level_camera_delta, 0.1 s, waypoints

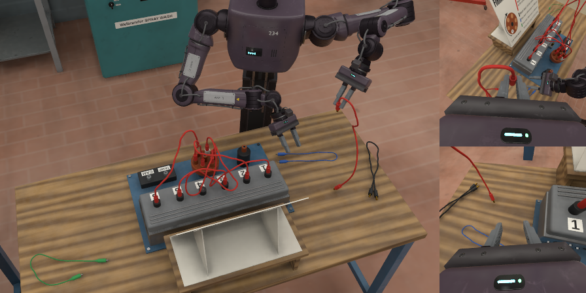R 306 1442 1244, 41 70 -59, -82 0 -57, 46. L 430 1161 1203, -43 77 -47, -74 -1 67, 14. Base. Camera 1590, 1 76 65, 100 -1 0

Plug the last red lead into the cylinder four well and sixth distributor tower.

R499499501 L501501500500500500486 B500500500
